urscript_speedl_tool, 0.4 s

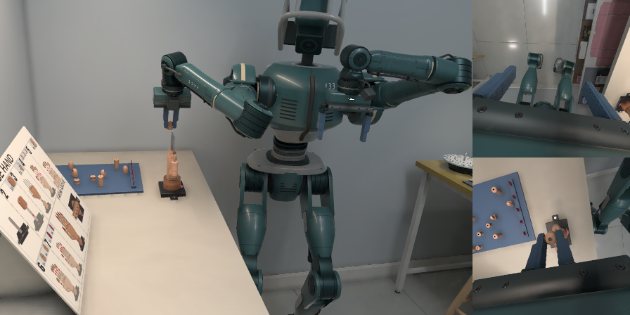R -185 363 1260, -9 95 30, 97 1 26, 17. L 310 306 1061, 0 100 0, -100 0 -6, 110. Base. Camera 586, 3 34 94, 100 -7 0

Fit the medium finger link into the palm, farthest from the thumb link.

speedl(in_tool([-0.001, 0.006, 0.001, 0.00, 0.00, 0.00]), a=5) # right
rq_move(234) # right
speedl(in_tool([0.000, 0.000, 0.000, 0.00, 0.00, 0.00]), a=5) # left
rq_move(0) # left
set_base([0.000, 0.000, 0.000])
